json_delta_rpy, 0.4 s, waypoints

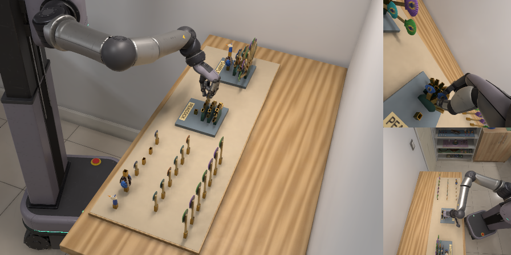R 539 -167 106, -6 -16 -99, 92 -39 1, 2, tips 13 29 105, 14 50 106, 6 38 53, -9 34 50. Base. Camera 447 -1345 1015, 3 74 -67, 100 1 6

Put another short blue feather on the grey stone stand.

{"arm": {"position": {"x": -2.5, "y": -1.4, "z": 18.2}, "grip": 0.12, "thumb": {"thumb_x": 0.0, "thumb_y": -5.1, "thumb_z": 0.0}, "index": {"index_x": -1.0, "index_y": 5.1, "index_z": 0.0}, "middle": {"middle_x": 0.0, "middle_y": -1.2, "middle_z": 5.7}, "ring": {"ring_x": 0.5, "ring_y": 0.0, "ring_z": 4.2}}, "base": {"forward": 0.1, "left": 0.1, "turn_left": 0.0}}
